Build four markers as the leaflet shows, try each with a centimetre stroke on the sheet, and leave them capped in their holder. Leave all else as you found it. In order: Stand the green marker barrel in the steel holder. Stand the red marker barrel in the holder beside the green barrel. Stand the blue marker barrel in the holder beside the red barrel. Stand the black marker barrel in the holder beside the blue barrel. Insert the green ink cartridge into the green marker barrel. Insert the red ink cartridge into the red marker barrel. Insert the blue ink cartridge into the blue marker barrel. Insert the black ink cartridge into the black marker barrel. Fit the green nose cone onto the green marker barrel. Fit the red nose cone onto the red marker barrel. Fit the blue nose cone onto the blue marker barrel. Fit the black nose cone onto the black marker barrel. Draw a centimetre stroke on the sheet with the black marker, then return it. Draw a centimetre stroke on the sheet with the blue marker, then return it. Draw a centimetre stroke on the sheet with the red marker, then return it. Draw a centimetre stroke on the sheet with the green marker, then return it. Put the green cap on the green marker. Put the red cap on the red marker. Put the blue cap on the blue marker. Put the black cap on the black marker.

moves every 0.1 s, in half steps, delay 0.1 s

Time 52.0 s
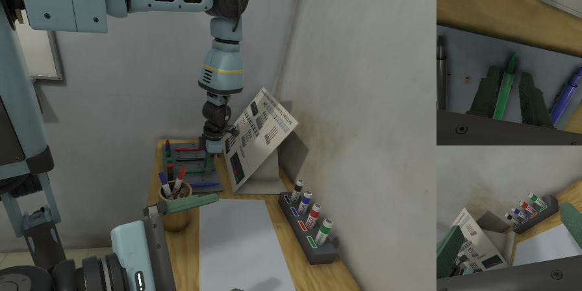C530 R510564299586510551533565432110e387550261 L505622418494600499521501402024e505490413

L500508500500500500476
hold
hold
hold
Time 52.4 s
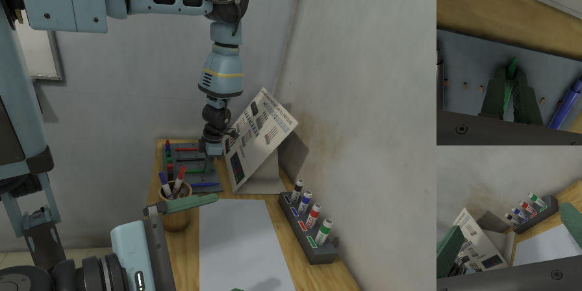C530 R510564299586510551533565432110e387550261 L505623418494600499521501402011e505491413

L500494500
L500472500
L500446500
L505424493499502497500
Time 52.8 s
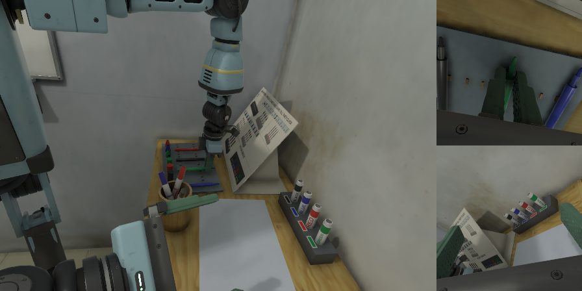C530 R511564299586510551533565432110e387550261 L505619418494600500521501402010e504489413

L517418481498504490500
L544428458497508477500
L568442434494512463500
L587452415493518451500
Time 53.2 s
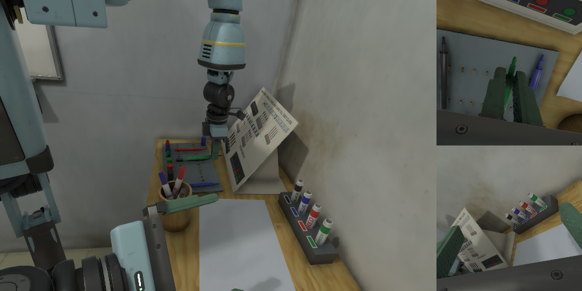C530 R510564299586510551533565432110e387550261 L511603411507600498516497401010e501473412

L597454407492520442500
L602452400489520439500e472520545
L601450398490522437500e484536537
L601448398491522435500e499548523
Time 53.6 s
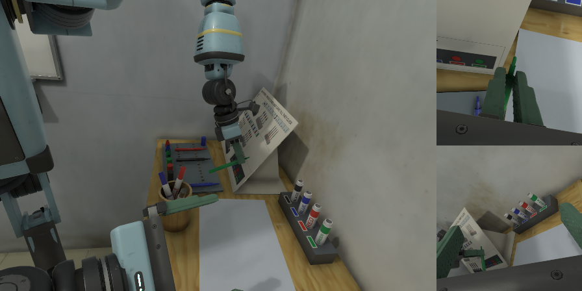C530 R510564299586510551533565432110e387550261 L532593391546588488498488401010e494471420

L598448399491522435500
L599446397489522434500
L597444396489522434500
L594444394490522437500
